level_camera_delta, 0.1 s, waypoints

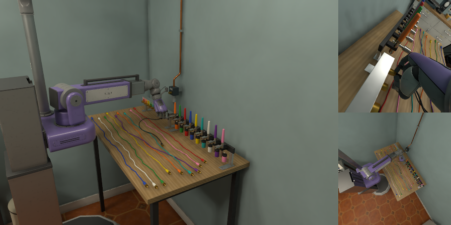R -36 671 1609, 1 97 25, 44 22 -87, 0, tips 11 41 104, 19 60 103, 7 33 70, -8 29 64, -17 31 57. Base. Camera 742, 0 36 93, 100 0 0

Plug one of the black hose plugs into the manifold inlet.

R503501505500499501501t510523479i505478484m500500500r500500499l501500501 B500500500
